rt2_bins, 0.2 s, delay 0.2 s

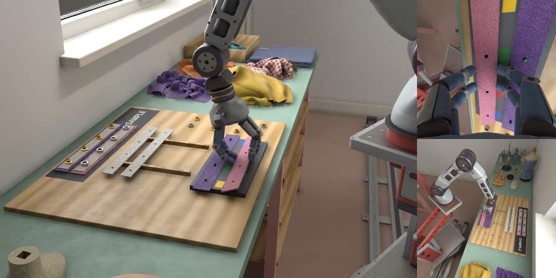R 480 -356 48, -15 28 -95, 49 -81 -32, 35, tips 18 -26 146, 18 25 147, -18 25 147, -18 -26 146. Base. Camera 1322 362 581, -65 -64 -41, -71 71 0

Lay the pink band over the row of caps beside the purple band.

0 128 128 128 128 128 128 203 128 128 128 128 129 128 128 129 128 128 128 128 128 128 128
